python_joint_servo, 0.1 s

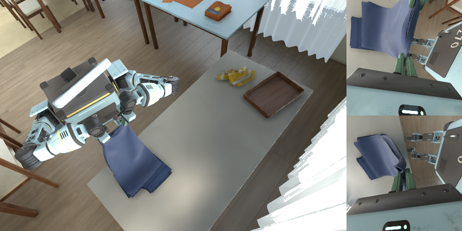R joints 134 17 -90 104 -54 92 165, 342 -18 366, -18 0 -98, -97 -20 17, 10. L joints 108 43 -59 126 -64 93 12, 319 111 371, -10 -37 -92, -97 -19 18, 6. Torso joints 471. Base. Camera 1052 105 1404, -49 21 -84, 55 83 -11
right.servo_j([2.331, 0.305, -1.577, 1.813, -0.950, 1.600, 2.888])
right.gripper.move(0.010)
left.servo_j([1.881, 0.757, -1.025, 2.205, -1.109, 1.624, 0.205])
left.gripper.move(0.006)
torso.move(0.471)
base.move(0.000, 0.000, 0.000)

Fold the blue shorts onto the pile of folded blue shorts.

right.servo_j([2.331, 0.305, -1.577, 1.813, -0.950, 1.601, 2.888])
right.gripper.move(0.007)
left.servo_j([1.880, 0.758, -1.024, 2.205, -1.108, 1.623, 0.205])
left.gripper.move(0.004)
